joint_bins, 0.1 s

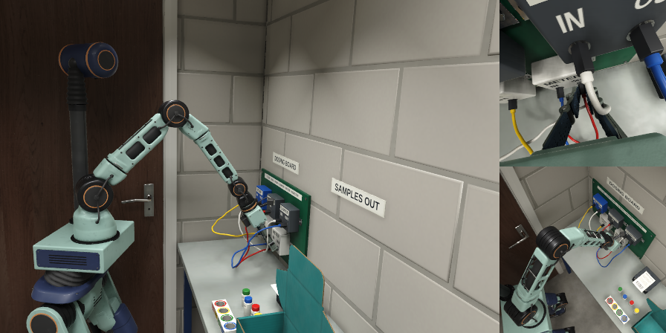R joints -31 40 -6 104 12 5 -6, 605 268 116, 48 19 -85, 37 -93 0, 15. Torso joints 389. Base. Camera 589 -1190 700, -5 98 -19, 100 6 4

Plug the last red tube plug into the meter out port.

128 129 128 126 128 126 128 0 128 128 128 128
